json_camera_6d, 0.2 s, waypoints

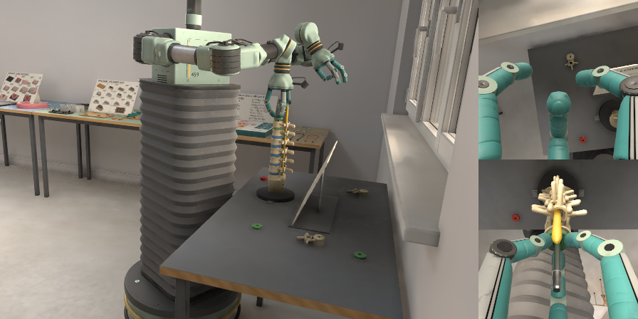R 146 -171 1490, -6 97 25, -74 13 -66, 18, tips 0 -17 146, 15 8 146, -15 9 147. L 391 -303 1599, 52 85 2, -5 5 -100, 48, tips 0 32 139, 38 -22 147, 18 11 95. Base. Camera 523, 5 -97 -25
{"right": {"position": [0.146, -0.171, 1.490], "rotation": [0.668, 0.225, -0.710, -0.742, 0.130, -0.657], "gripper": 0.018, "thumb": [0.000, -0.017, 0.146], "index": [0.015, 0.008, 0.146], "middle": [-0.015, 0.009, 0.147]}, "left": {"position": [0.391, -0.303, 1.599], "rotation": [0.851, -0.521, -0.069, -0.049, 0.051, -0.997], "gripper": 0.048, "thumb": [0.000, 0.032, 0.139], "index": [0.038, -0.022, 0.147], "middle": [0.018, 0.011, 0.095]}, "base": [0.000, 0.000, 0.000]}

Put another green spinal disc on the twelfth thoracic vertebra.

{"right": {"position": [0.145, -0.165, 1.491], "rotation": [0.668, 0.224, -0.710, -0.742, 0.130, -0.657], "gripper": 0.003, "thumb": [0.000, -0.013, 0.144], "index": [0.008, 0.005, 0.143], "middle": [-0.007, 0.004, 0.143]}, "left": {"position": [0.391, -0.304, 1.599], "rotation": [0.851, -0.521, -0.068, -0.049, 0.051, -0.998], "gripper": 0.048, "thumb": [0.000, 0.032, 0.138], "index": [0.038, -0.021, 0.147], "middle": [0.017, 0.011, 0.095]}, "base": [0.000, 0.000, 0.000]}
